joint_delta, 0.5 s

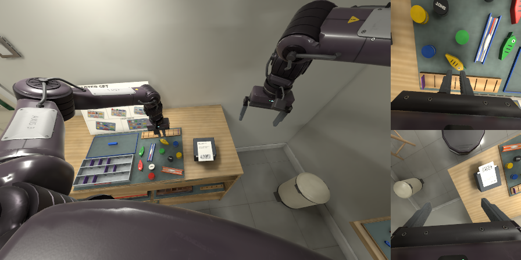R joints 128 27 -119 98 -76 32 156, 496 -128 1187, 0 0 -100, 0 100 0, 110. L joints 88 47 -116 81 -62 3 145, 516 310 916, 0 0 -100, -34 94 0, 16. Torso joints 848. Base. Camera 130 19 1551, 59 14 -80, 23 -97 0

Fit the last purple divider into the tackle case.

R501501501502500500502500 L460309524268482563481500 B500500500
